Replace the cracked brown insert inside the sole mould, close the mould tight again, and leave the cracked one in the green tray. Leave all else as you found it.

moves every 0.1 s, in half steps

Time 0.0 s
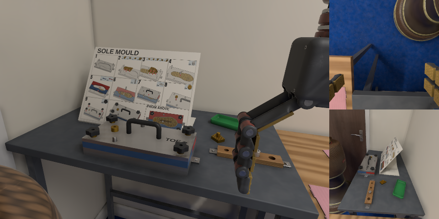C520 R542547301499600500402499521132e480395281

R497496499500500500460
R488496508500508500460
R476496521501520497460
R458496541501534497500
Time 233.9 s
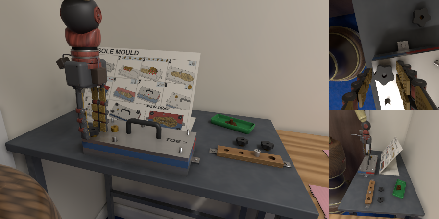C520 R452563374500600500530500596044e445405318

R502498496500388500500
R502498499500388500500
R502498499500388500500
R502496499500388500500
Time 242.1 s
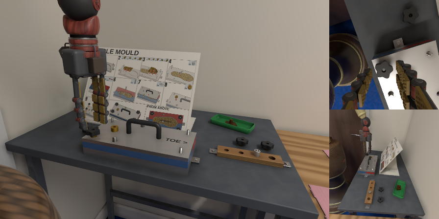C520 R451556375500600500547500588044e444401313

R483490538499418498500
R475498551499402498500
R471506556500396500500
R471512556500396500500
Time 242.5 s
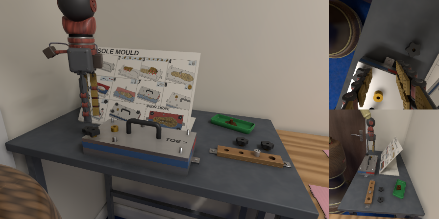C520 R445557386501600500476501597044e442404320

R473518552500396500500
R475526551501396502500
R477532547501400502500
R483530538503414501500
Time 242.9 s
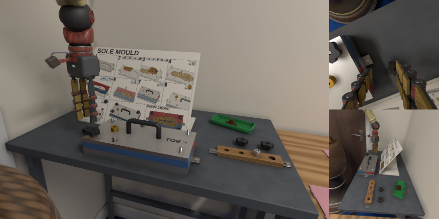C520 R440564397500600499416501554044e439411331

R486526529503430501500
R491518518503448501500
R493510512500466500500
R498502504500484500500
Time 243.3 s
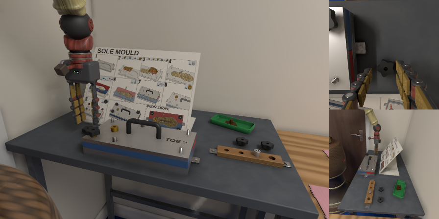C520 R437568402501600499403501523044e438415336

R500500500
hold
hold
R501512497501500502500
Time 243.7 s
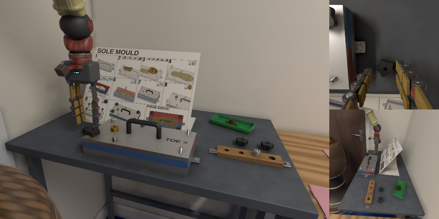C520 R437568402500600500403500522044e438415336

R499528498501498502500
R499532498
R500524500502500499480
R501518497
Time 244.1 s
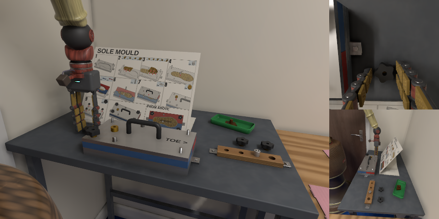C520 R437575402500600500402500522044e438419340

R501510497
R502504496
hold
hold
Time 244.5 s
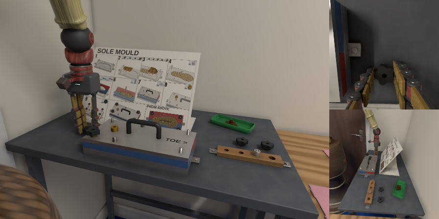C520 R437577402500600500402500522034e438420341

hold
hold
hold
R502488499500492500500
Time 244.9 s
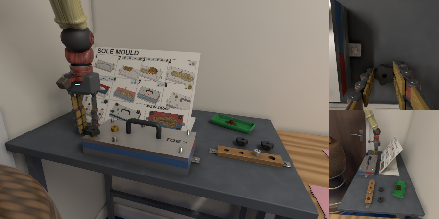C520 R437577402500600500402500522033e438420341

R502478499500480500500
R503470498500458500500
R507466495500434500500
R509462496500414500500
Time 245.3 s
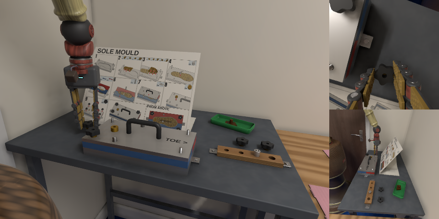C520 R438571401500600500401500483033e438417338

R514462495500404500500
R517460496500400500500
R517460496499400498500
R518462495499400498500
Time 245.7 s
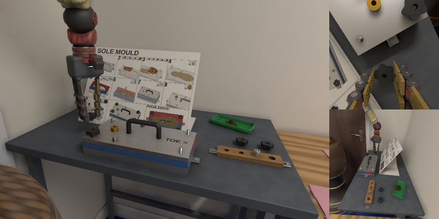C520 R441563401500600500439500421033e439412333

R522466493500400500500
R528472491500400500500
R533476492500400500500
R536482492499398498500
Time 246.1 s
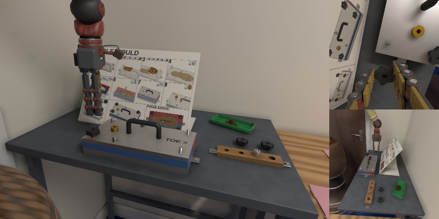C520 R447557400499600500510500400033e442409330

R538490491501398497500
R538496491502400499500
R538498491500404500500
R533498492500414500500
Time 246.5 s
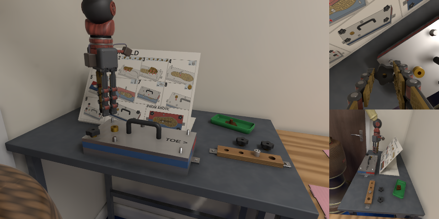C520 R455557399499600500574500432033e446409329

R529500492500428500500
R522500493501448497500
R514500495501466497500
R505498497500482500500
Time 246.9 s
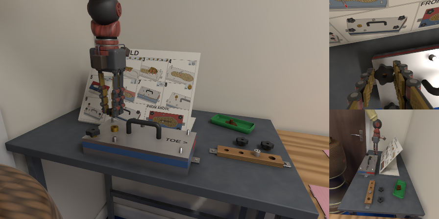C520 R459558398500600500592500462033e448409328

hold
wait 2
R503498498
R503500498
R502504499
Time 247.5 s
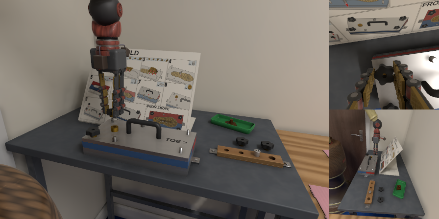C520 R459558398500600499593500462033e448409329

R501508497
R501510497
R501508497
R502508499
